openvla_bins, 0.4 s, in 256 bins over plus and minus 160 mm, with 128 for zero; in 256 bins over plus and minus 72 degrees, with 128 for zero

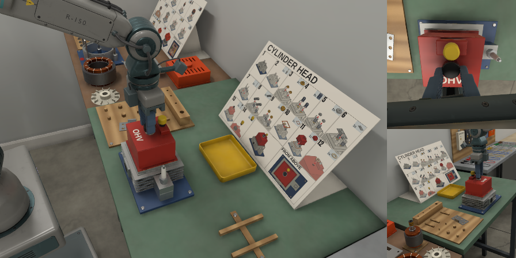R -115 -11 733, -5 75 66, 51 59 -63, 28. Base. Camera 1454, 5 -75 -66

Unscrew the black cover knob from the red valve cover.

130 129 127 131 81 86 34 128 128 128
